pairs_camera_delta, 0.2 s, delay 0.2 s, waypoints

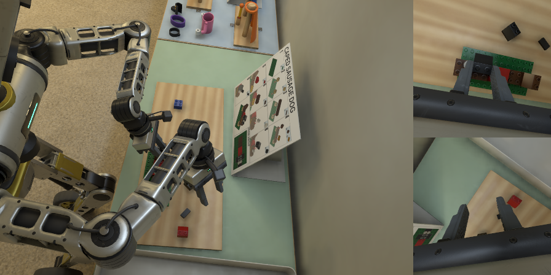R 14 153 838, 21 78 58, -71 53 -46, 48. L -145 41 979, 33 55 77, -5 82 -57, 30. Base. Camera 947, 11 -56 -82

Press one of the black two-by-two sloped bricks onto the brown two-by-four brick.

R: position x=+0 y=+1 z=+1 rotation rx=+0.0 ry=+0.2 rz=+0.3 | L: position x=-1 y=+4 z=+6 rotation rx=-0.2 ry=+0.2 rz=+0.6 grip=-30 | base forward=+0 left=+0 turn_left=+0.0
